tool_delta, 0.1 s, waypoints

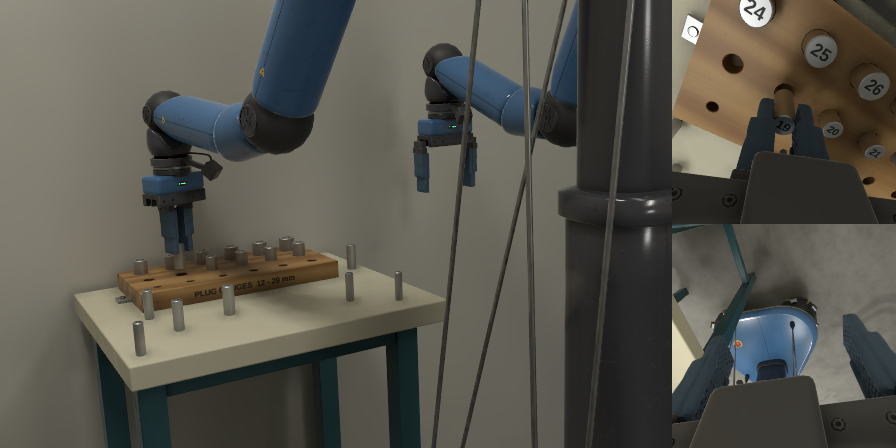R 200 217 1479, 0 100 0, 90 0 44, 94. L -283 275 1303, 0 100 0, 66 0 75, 18. Base. Camera 358, -1 19 98, 100 5 0

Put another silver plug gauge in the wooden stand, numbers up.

R501499500 L500500528500500502482 B500500500
